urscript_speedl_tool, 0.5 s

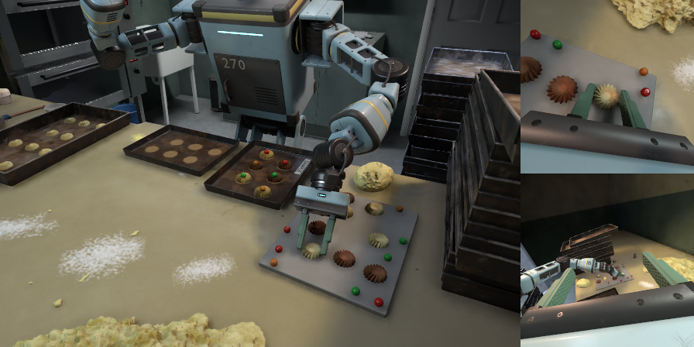R -282 33 1006, 74 7 -67, -67 -6 -74, 110. L 106 517 570, -26 67 -70, -93 1 36, 41. Base. Camera 546, 0 51 86, 100 1 0

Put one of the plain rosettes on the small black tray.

speedl(in_tool([0.000, 0.000, 0.000, 0.00, 0.00, 0.00]), a=5) # right
rq_move(0) # right
speedl(in_tool([0.039, 0.048, -0.065, -0.06, 0.00, 0.06]), a=5) # left
rq_move(172) # left
set_base([0.000, 0.000, 0.000])
